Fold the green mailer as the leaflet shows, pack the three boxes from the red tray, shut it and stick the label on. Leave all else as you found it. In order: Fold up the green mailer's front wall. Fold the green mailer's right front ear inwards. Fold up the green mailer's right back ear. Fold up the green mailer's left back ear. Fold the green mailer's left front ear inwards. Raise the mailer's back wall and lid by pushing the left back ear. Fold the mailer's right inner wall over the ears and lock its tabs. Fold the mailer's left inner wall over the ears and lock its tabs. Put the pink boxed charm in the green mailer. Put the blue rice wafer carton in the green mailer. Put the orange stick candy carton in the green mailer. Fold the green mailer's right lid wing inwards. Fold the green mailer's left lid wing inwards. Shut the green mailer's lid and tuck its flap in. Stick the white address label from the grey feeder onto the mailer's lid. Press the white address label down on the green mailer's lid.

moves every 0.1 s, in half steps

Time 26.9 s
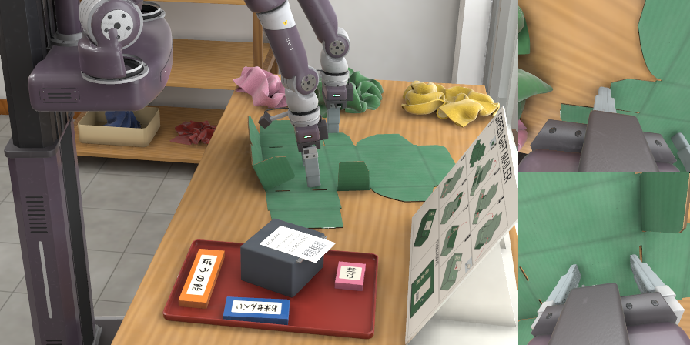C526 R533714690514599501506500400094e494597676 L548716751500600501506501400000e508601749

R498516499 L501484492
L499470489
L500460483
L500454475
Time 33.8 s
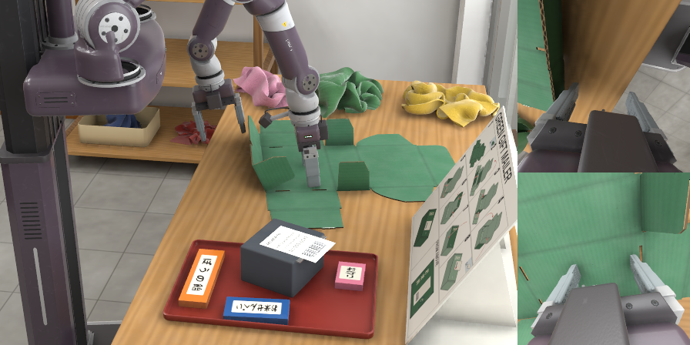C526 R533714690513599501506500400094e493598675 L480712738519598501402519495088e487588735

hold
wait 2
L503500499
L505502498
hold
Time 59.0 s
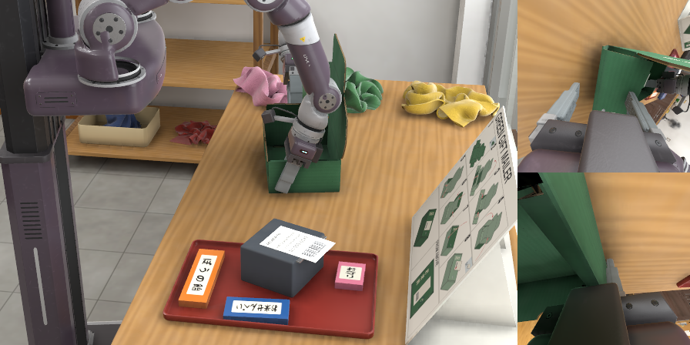C526 R515713671463593498505500400013e504599664 L524698743503576436503436424086e495591769

hold
L502506488498500499500
L501516471496500501500
L502516458496500501490
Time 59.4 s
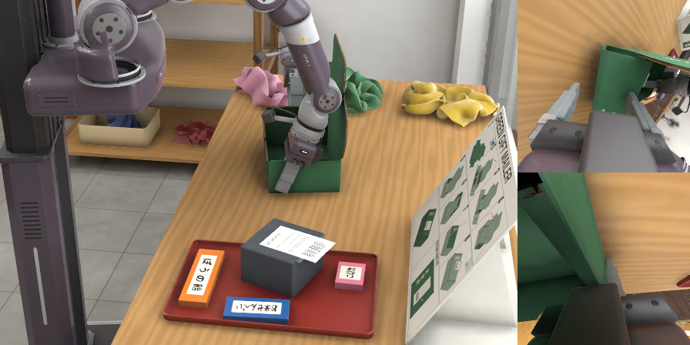C526 R515713671463593498505500400013e504599664 L524700740503575434503434425086e496593768

L502506452
R490512499 L500498449504500499483
L502494452517500500500
L503494454525500500500
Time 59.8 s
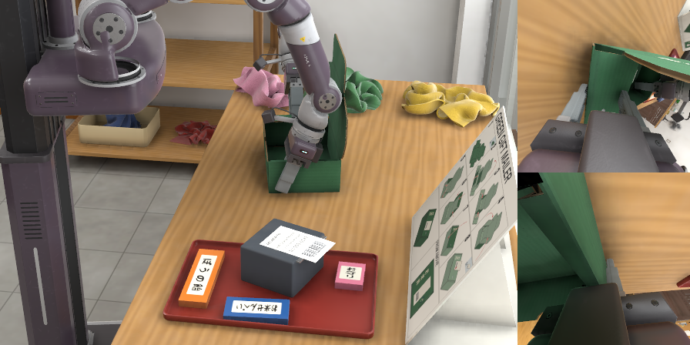C526 R515713671463593498505500400013e504599664 L525700730503578438504438422060e498591760

L502498456525500502500
L501506466529500501500
L500514483542500502500
L499520496550500502496
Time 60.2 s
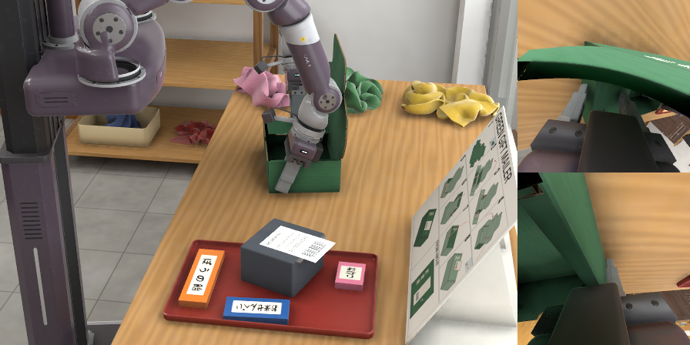C526 R515713671463593498505500400013e504599664 L525701724502591459505459409059e498585746

L501528503548500502500
L502534505542500502495
L502536507540500501500
L501534509532500500492
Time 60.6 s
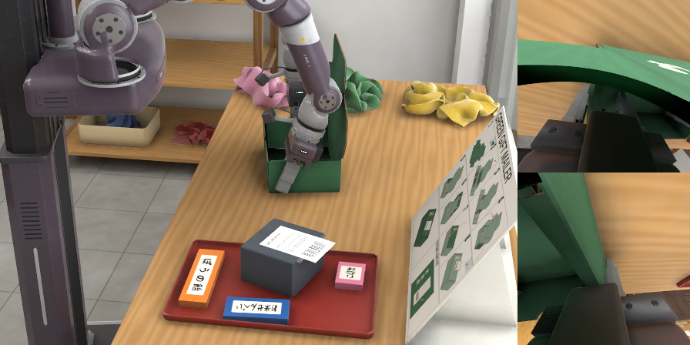C526 R515713671463593498505500400013e504599664 L525708725500600490505490401051e500585733

L502526511520500498500
L501520515511500499485
L500510517
L498508512502498501490
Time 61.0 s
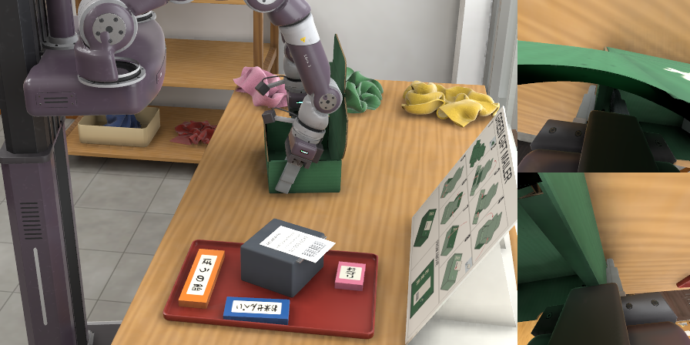C526 R515713671463593498505500400013e504599664 L525711727500600499504499400030e501588731

L499508510502498501490
L499508508504498501490
hold
L485506507506500513510
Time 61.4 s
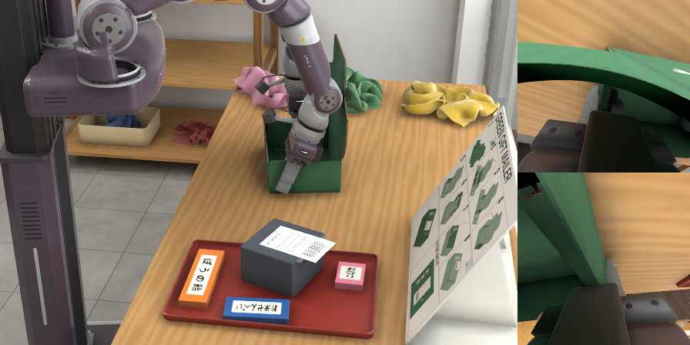C526 R515713671463593498505500400013e504599664 L525711728500600497505497400022e501588732

L460502505505500535500
L437502504504500556509
L434500503502500562500
L446502503500500551500
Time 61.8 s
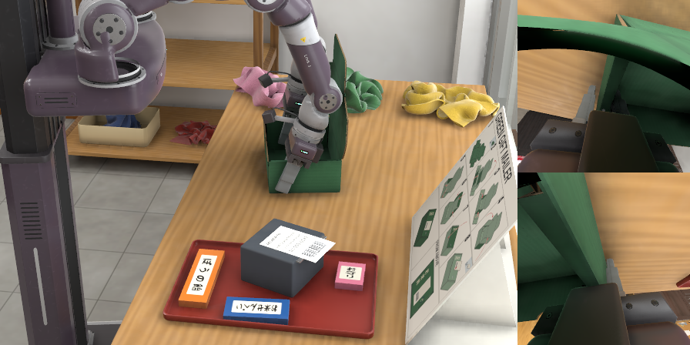C526 R515713671463593498505500400013e504599664 L515711728467594498505500400031e503594732

L470500500499500527500
hold
hold
hold
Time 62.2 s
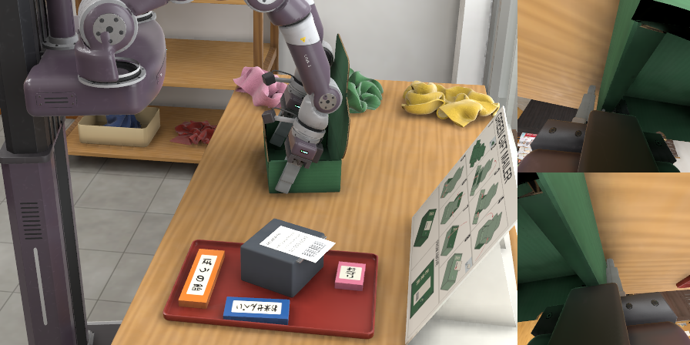C526 R515713671463593498505500400013e504599664 L511711728457590498505500400031e504598733

hold
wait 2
L499500502500500500469
hold
hold
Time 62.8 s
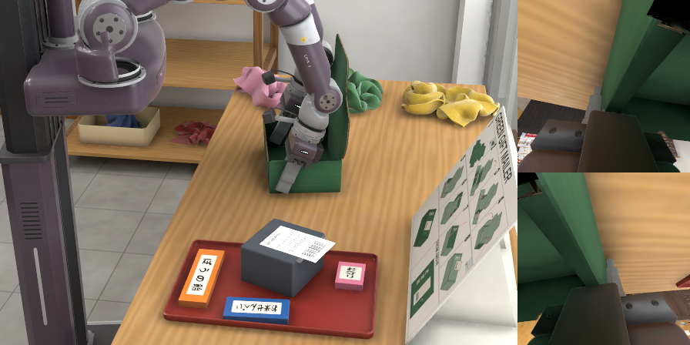C526 R515713671463593498505500400013e504599665 L511711728457590498505500400013e504598733

hold
hold
hold
R487510500501500515508 L499510497500500500508
L499518497
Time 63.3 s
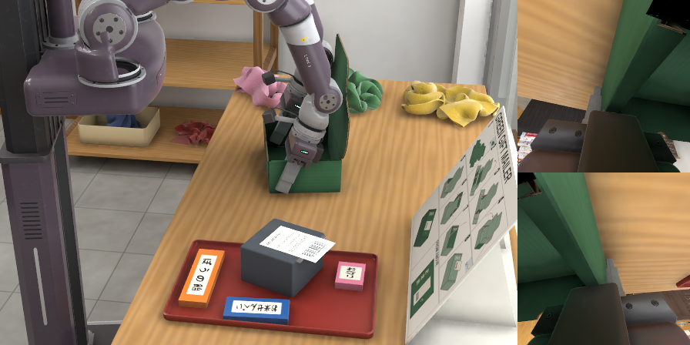C526 R515713671462593498505500400013e504599664 L511711728457590498505500400013e504598733

L499526497
R489512501 L497526497499500502508
R489514501499500515500 L497526497
R489518501 L494526498
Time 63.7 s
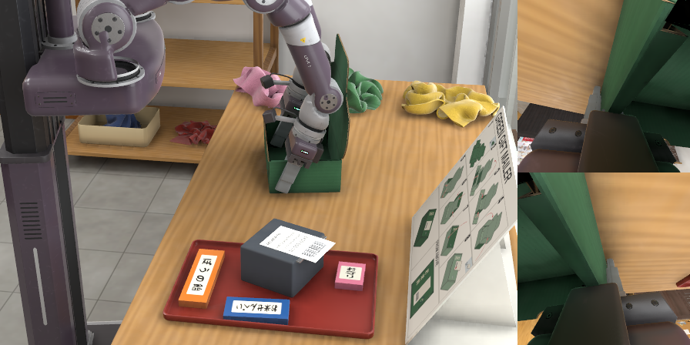C526 R515713671462592498505500400014e505600664 L512713728460592498505500400015e504599733

R489520501 L492526497
L492526497
R489522501
hold
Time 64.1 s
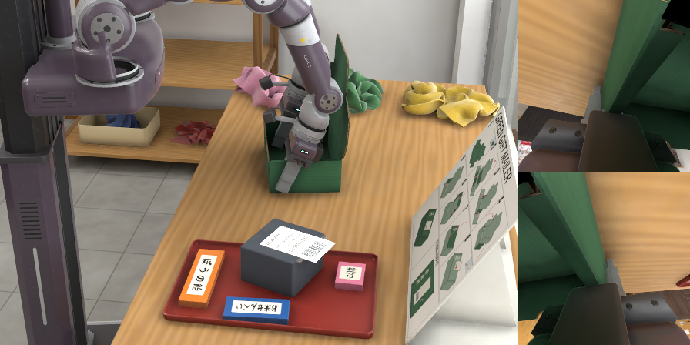C526 R515713671462592498505500400014e505600664 L512714728462593499505500400014e504599733

hold
R492508497499500515514 L492508499499500516514
R498490495499502510518 L496488501499500510518
R508452496500502481500 L508450503500500481500
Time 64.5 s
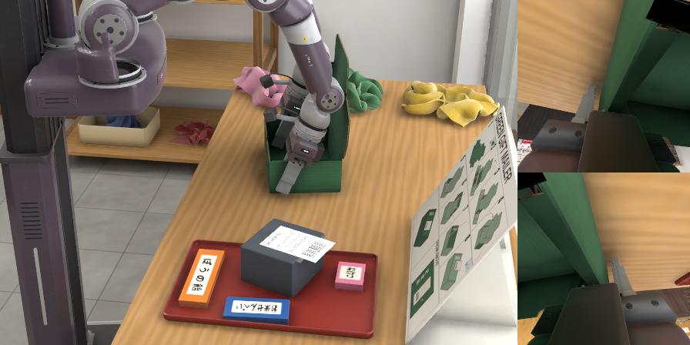C526 R516711670463593498505499400032e504599664 L513712729463593498505500400032e504597733

R518414496502502450540 L516410501500502449528
R512398485502500444540 L508396501497510442500
R510412472500502456518 L502412501493522451500
R518448453500504477500 L505452504490538467500
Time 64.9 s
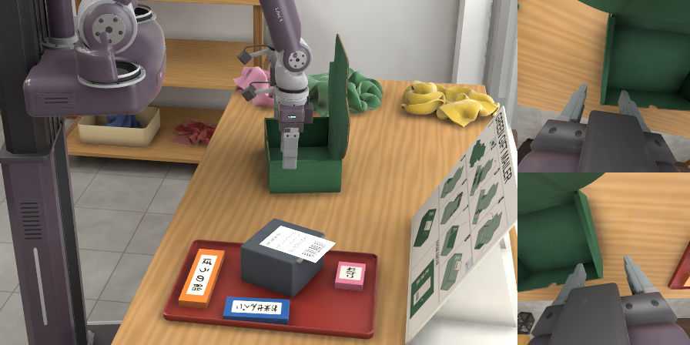C526 R519692666500600500503500400072e492573661 L515692729502600497492497400060e493571733

R526480437500506494500 L509486505489552482500
R530494424500506500500 L509500505489560488500
R531494409499508502500 L503500503486570487500
R527492397499510502500 L497498503482578483500
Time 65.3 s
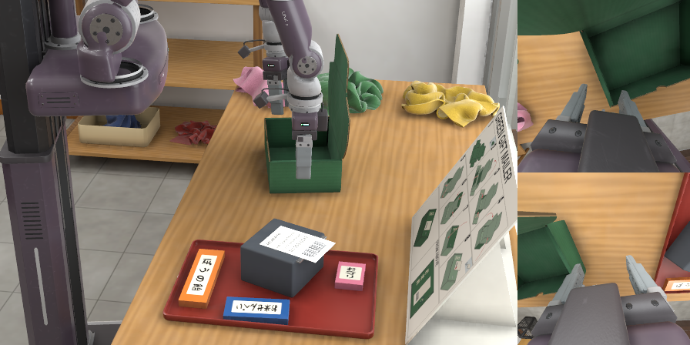C526 R526690651500600501499501400079e493571650 L517692730508599487454492412060e487570739

R527494391498510499500 L495498502481582481500
R531496390498510499500 L497500503483582482500
R533496391498510499500 L501502504483582482500
R534496389498508499500 L502506507483580482500
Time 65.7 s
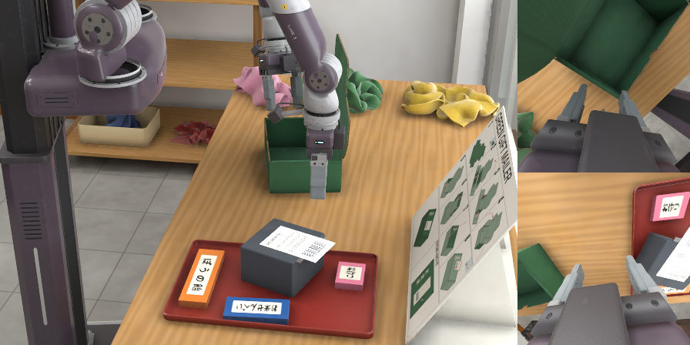C526 R534689625500600501490501400079e494574635 L517692731508594466407494463060e480576746

R533496391497508501500 L500518506484572484500
R533496391497510501500 L499526504489556488500
R531498390498510499500 L497524501494530492500
R530502394500508500500 L496520499
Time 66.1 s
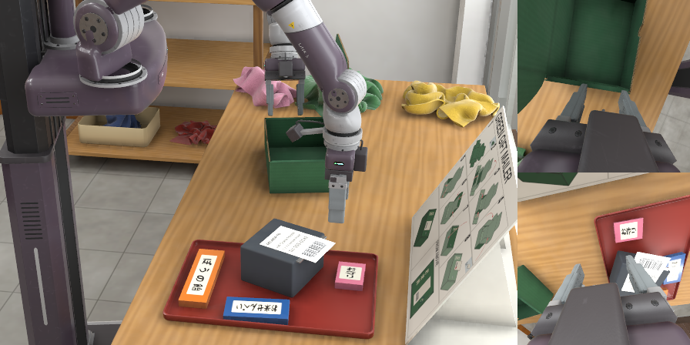C526 R540688604500600500484500401079e496580622 L518696731502591458400500495060e482583751

R529510404 L497518497500500500500
R523514421498502499500 L499514497
R515512450
R508508475
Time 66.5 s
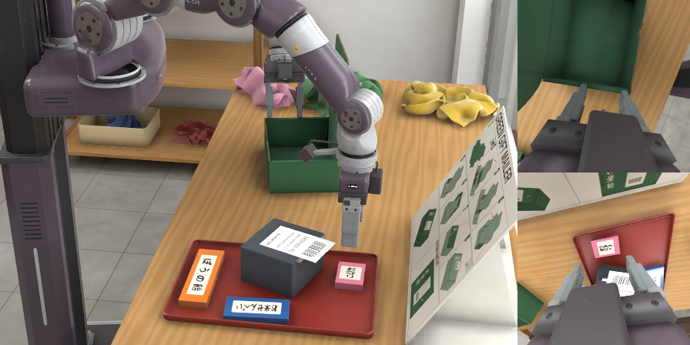C526 R546690587500600501482501402079e498590613 L517697731502590457400500496060e483585751

R506504489
hold
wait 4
R501498503
R501496503
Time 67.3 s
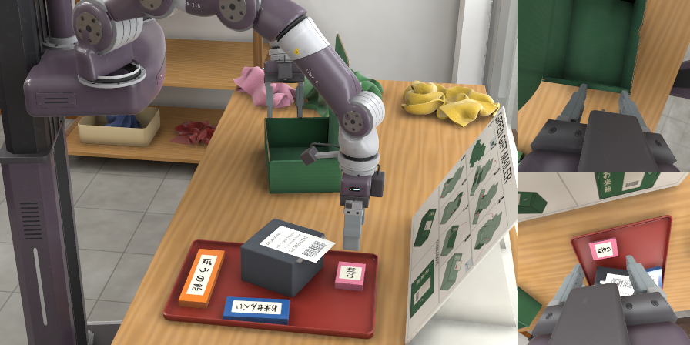C526 R546691586500600500482500402079e498592612 L517697731502590457400500496060e483585751

hold
R499498502
hold
hold
R497518501
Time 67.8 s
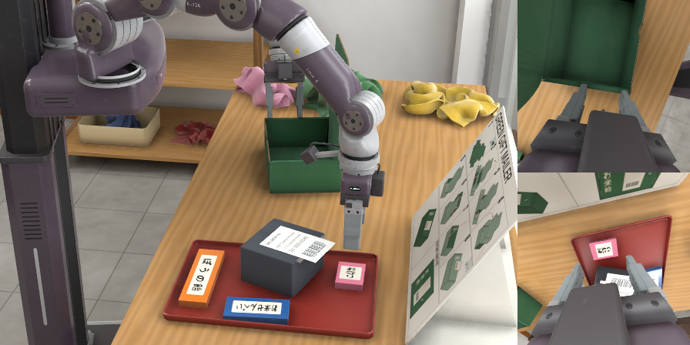C526 R546691586500600500482500402079e498591612 L517697731502590457400500496060e483585751

R496544501
R496562499
R500564500
R499564502
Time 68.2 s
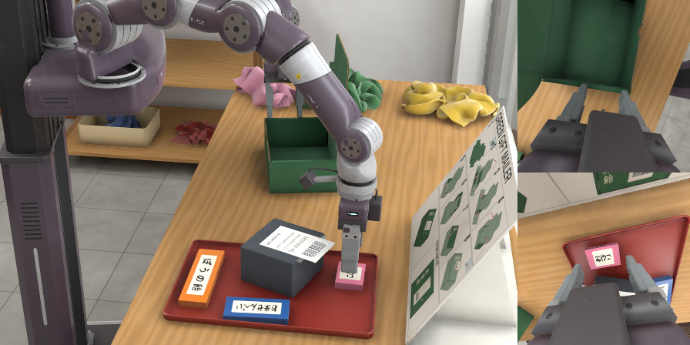C526 R545704585499600500482500402079e499601611 L517697731502590457400500496060e483585751

R499562502500502500497
R499544502
R499522502499500497497
R499506502
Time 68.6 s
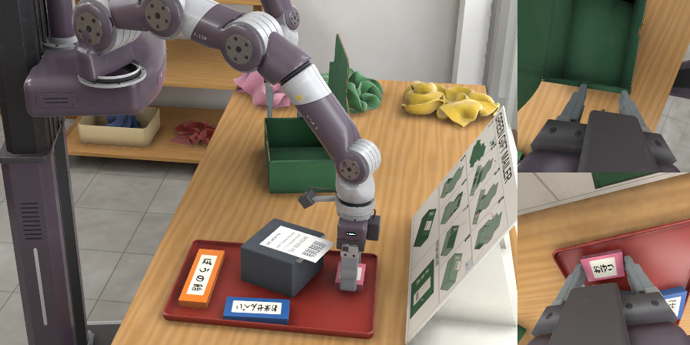C526 R545713586500600500482500402073e500609610 L517697731502590457400500496060e483585751

hold
hold
R502498501500500500497
R499498502500500500496
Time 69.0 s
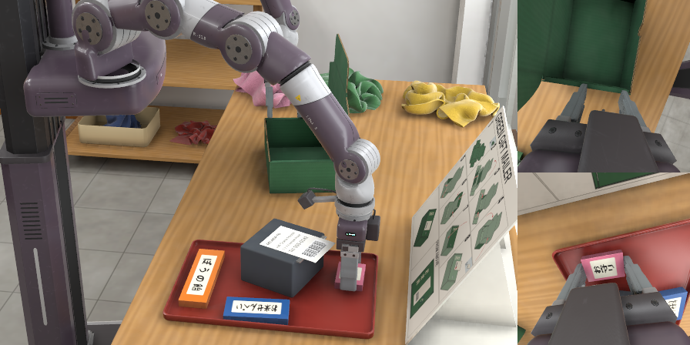C526 R545713585500600500482500402070e500609610 L517697731502590457400500496060e483585751

R499498502500500500497
hold
hold
hold
R499448502
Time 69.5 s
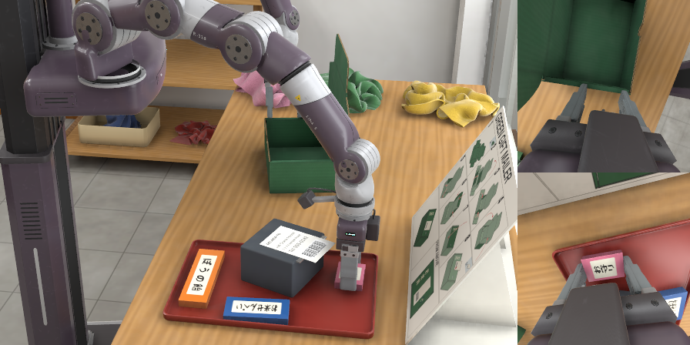C526 R545713585500600500482500402069e500609610 L517697731502590457400500496060e483585751

R499398502
R499380508
R494392519
R486426548499496502500
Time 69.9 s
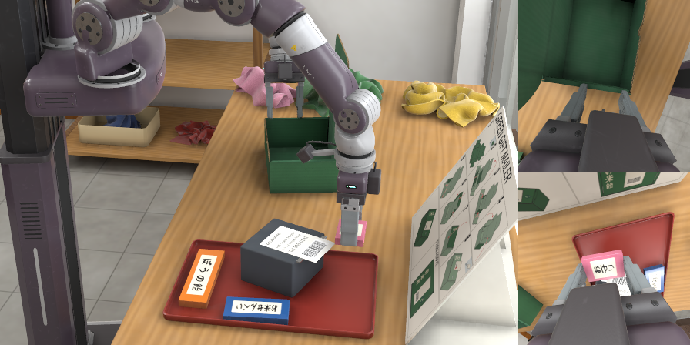C526 R545688588501600500482500402069e497590613 L517697731502590457400500496060e483585751

R475462580499494502500
R466486605501492503500
R465496615501490503500
R464502619502492501500
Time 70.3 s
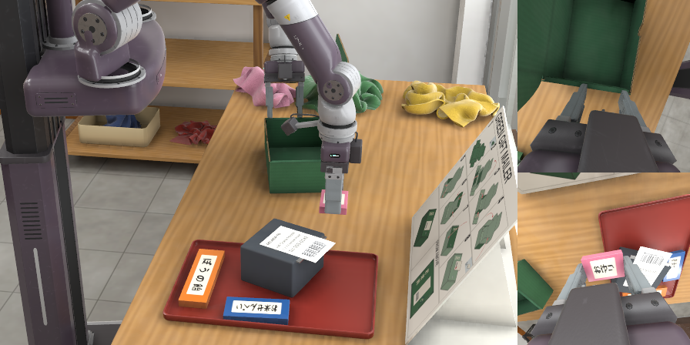C526 R538686607500600499487499401069e495577624 L517697731502590457400500496060e483585751

R461504620502492501500
R461504620502492501500
R462504618501492503500
R462504618501490503500
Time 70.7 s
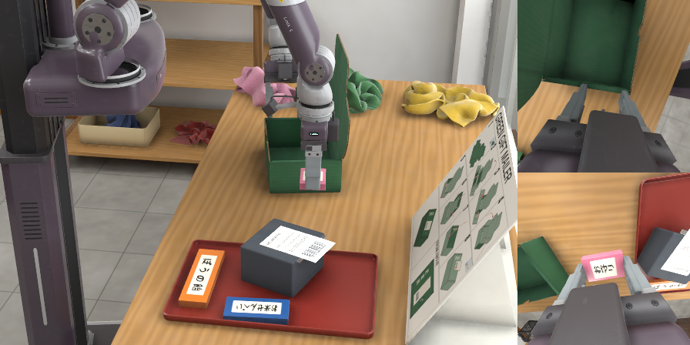C526 R530687632500600499493499400069e493571638 L517697731502590457400500496060e483585751

R466504619502490501500
R471504621502492501500
R479504622502492501500
R490504623502490501500
